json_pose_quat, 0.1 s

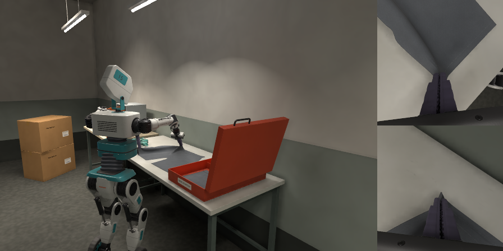R 762 -231 858, 57 -3 -82, -4 -100 0, 3. L 467 74 878, 4 -16 -99, -97 -26 0, 2. Base. Camera -1436 -1127 1512, 92 34 -19, 35 -94 1
{"right": {"position": [0.762, -0.231, 0.858], "rotation": [0.008, 0.955, -0.018, 0.297], "gripper": 0.003}, "left": {"position": [0.467, 0.074, 0.878], "rotation": [0.050, 0.789, -0.608, 0.066], "gripper": 0.002}, "base": [0.000, 0.000, 0.000]}

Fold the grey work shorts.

{"right": {"position": [0.755, -0.241, 0.874], "rotation": [0.009, 0.953, -0.015, 0.303], "gripper": 0.001}, "left": {"position": [0.457, 0.059, 0.903], "rotation": [0.049, 0.789, -0.609, 0.063], "gripper": 0.001}}
